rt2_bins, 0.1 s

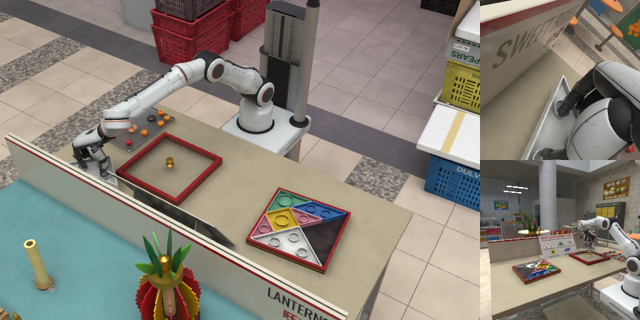R 779 -250 68, 0 0 -100, 16 -99 0, 38, tips 21 24 177, 21 104 178, 9 64 89, -14 60 80, -31 60 72. Base. Camera 1650 963 1348, -63 -41 -66, -56 83 2

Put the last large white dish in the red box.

0 128 128 128 128 128 128 211 128 128 128 128 128 128 128 128 128 128 128 128 128 128 128 128 128 128
